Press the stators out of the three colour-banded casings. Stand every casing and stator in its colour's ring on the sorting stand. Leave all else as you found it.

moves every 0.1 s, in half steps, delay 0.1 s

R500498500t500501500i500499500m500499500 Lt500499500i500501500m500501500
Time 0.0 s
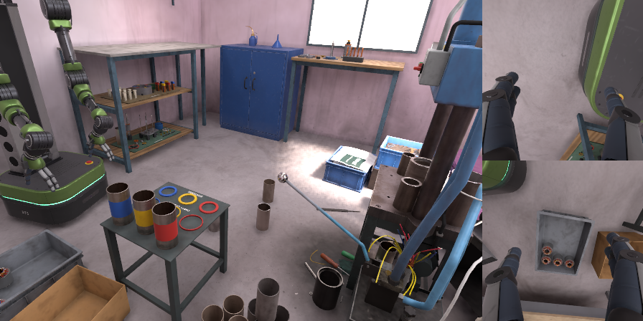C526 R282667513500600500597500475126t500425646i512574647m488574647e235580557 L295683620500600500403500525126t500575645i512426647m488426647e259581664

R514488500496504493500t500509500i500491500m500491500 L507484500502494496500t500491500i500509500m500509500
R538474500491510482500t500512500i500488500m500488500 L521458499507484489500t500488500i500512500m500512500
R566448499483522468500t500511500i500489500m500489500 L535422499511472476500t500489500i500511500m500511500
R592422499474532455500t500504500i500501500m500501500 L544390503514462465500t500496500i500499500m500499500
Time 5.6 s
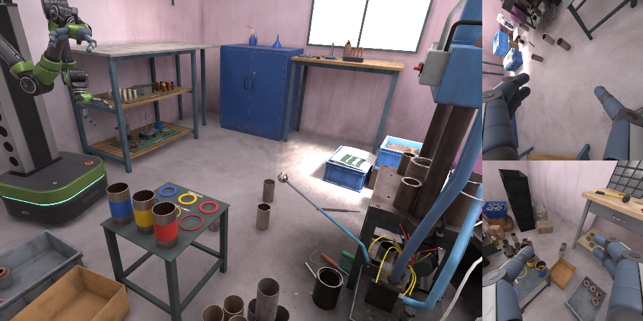C526 R350522514517537409407475473091t500446646i512554647m488554647e271566565 L314616611572568491435564459099t500559646i512442647m488442647e234582691

R542552521494516570500t500497500i500500499m500500499
R539552518493516568500i500504500m500504500
R536546515495514560500
R527536514496512550500
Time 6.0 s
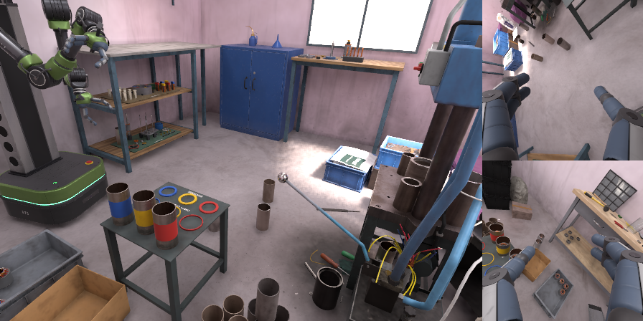C526 R357531517494536407421441482088t500447646i512552647m488552647e280559568 L314616611572569491435564459099t500559646i512442647m488442647e235582691

R515522509497508533500
hold
R501502502
hold
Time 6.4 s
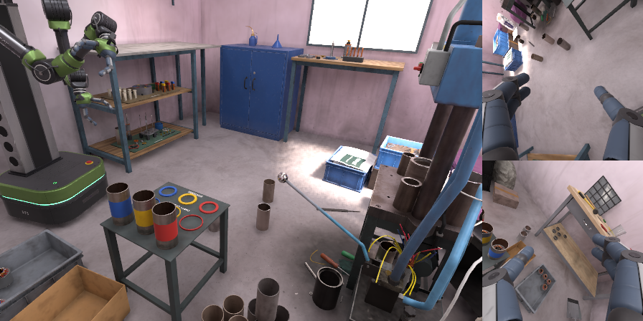C526 R359535518484532407432427487090t500446646i512553647m488553647e286553570 L314616611572569491435564459099t500559646i512442647m488442647e235582691

hold
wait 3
R498502501 L498502501
R498508501e500508500 L498508501e502510499
R498516501e502518499 L498516501e502518499
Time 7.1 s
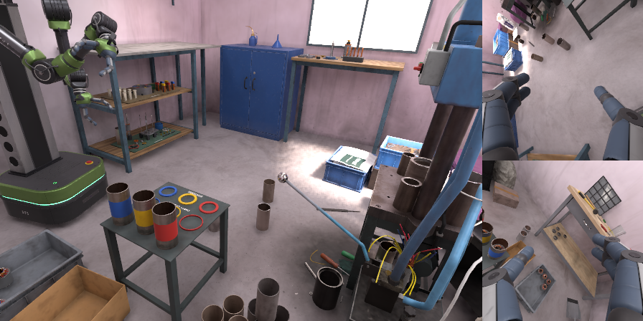C526 R359535518484532407433427487090t500446646i512553647m488553647e286553570 L314616611572568491435564459099t500559646i512442647m488442647e235582691

R497526499e502528499 L500526500e501530497
R497534499e502534499 L499534498e501536497
R497542499e502542499 L499542498e501544497
R498550501e500550500 L497550499e502550499
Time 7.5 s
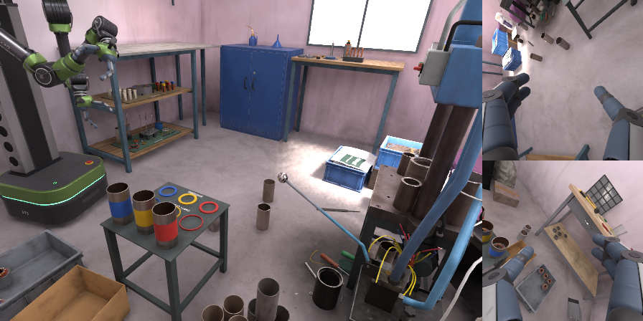C526 R359539518484532407433427487090t500446646i512553647m488553647e286557570 L314621611572569491435564459099t500559646i512442647m488442647e235585691

R498556501e500556500 L498558501e500554500
R498564501e497560499 L498566501e498556501
R498564501e497560499 L498564501e500556500
R497562499e497558499 L498562501e500556500
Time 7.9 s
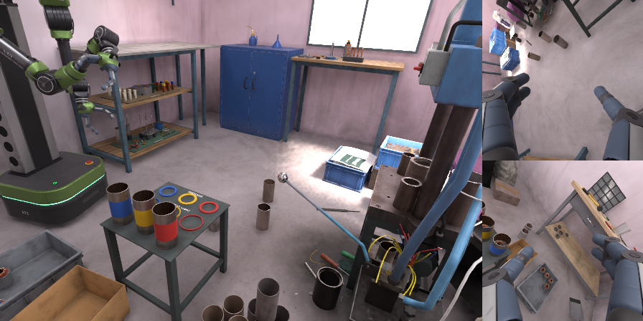C526 R359549518484532407433427487090t500446646i512553647m488553647e285565570 L314630611572568491435564459099t500559646i512442647m488442647e235594691

R497556499e500556500 L500556500e500556500
R497554499e502554499 L500554500e501556497
R498554501e502554499 L500554500e501556497
R498554501e502554499 L498554501e502556499
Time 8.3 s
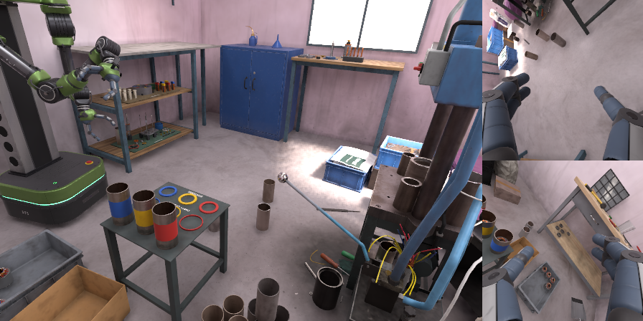C526 R359558518484532407433427487090t500446646i512553647m488553647e285575570 L314640611572568491435564459099t500559646i512442647m488442647e235603691

R498552501e502554499 L497554499e502556499
R498554501e502554499 L497554499e500556500
R498552501e502554499 L499554498e502556499
R500552500e502554499 L500552500e501556497
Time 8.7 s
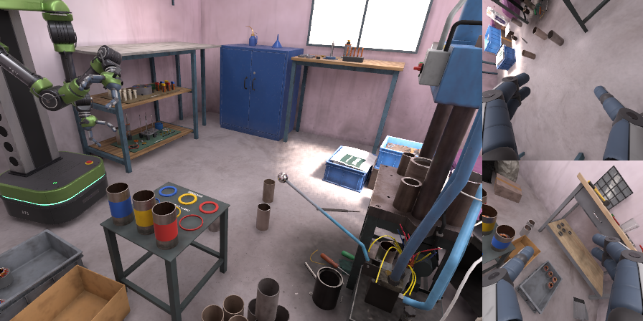C526 R359567518484532407433427487090t500446646i512553647m488553647e285584570 L314649611572568491435564459099t500559646i512442647m488442647e235611691

R499554498e502554499 L500554500e501556497
R499554498e502554499 L498554501e500556500
R497554499e502556499 L498554501e500556500
R498554501e502556499 L498554501e500556500
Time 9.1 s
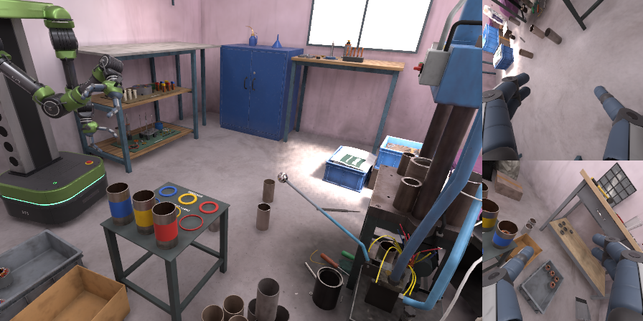C526 R359575518484532407433427487090t500446646i512553647m488553647e285592569 L314656611572568491435564459099t500559646i512442647m488442647e235620691

R498556501e500556500 L500556500e500556500
R498556501e500556500 L500556500e502556499
R498554501e500556500 L500556500e502556499
R498554501e502554499 L500554500e502556499
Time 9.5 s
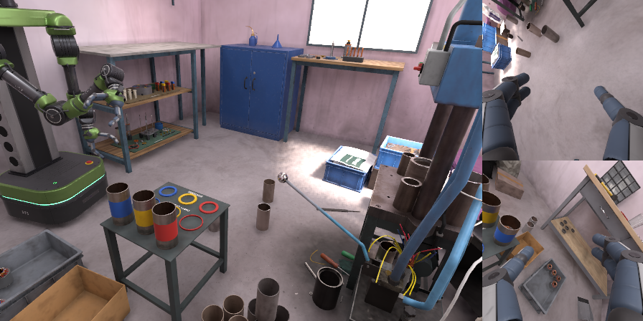C526 R359585518484532407433427487090t500446646i512553647m488553647e285601570 L314667611572568491435564459099t500559646i512442647m488442647e235629691

R498552501e502554499 L498552501e500556500
R497552499e502554499 L498552501e500556500
R497554499e502556499 L497554499e500556500
R497554499e502556499 L499554498e502556499
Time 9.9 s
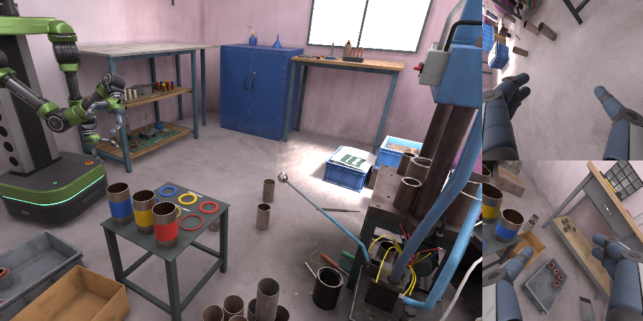C526 R359593518484532407433427487090t500446646i512553647m488553647e285610570 L314674611572568491435564459099t500559646i512442647m488442647e235638691

R500556500e500556500 L500556500e502556499
R500554500e502554499 L500554500e502556499
R500554500e502554499 L500556500e500556500
R498554501e500556500 L498556501e500556500
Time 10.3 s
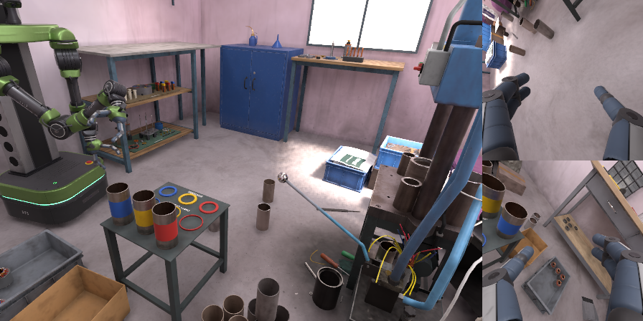C526 R359603518484532407433427487090t500446646i512553647m488553647e285619570 L314684611572568491435564459099t500559646i512442647m488442647e235647691

R498554501e500556500 L498556501e500556500
R498554501e500556500 L498554501e500556500
R498552501e502554499 L500552500e502556499
R497554499e502554499 L500554500e502556499
